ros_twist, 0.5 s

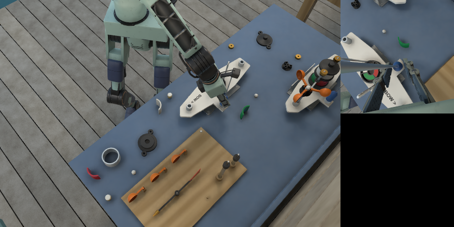R 354 425 105, -17 39 -90, 92 40 0, 36. Base. Camera 926 315 1004, -46 -8 -88, -17 99 0

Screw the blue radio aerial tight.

twist: {linear: {x: 0.008, y: 0.003, z: 0.003}, angular: {x: 0.00, y: -0.01, z: 1.93}}
gripper: {position: 0.036}
cmd_vel: {linear: {x: 0.000, y: 0.000}, angular: {z: 0.000}}
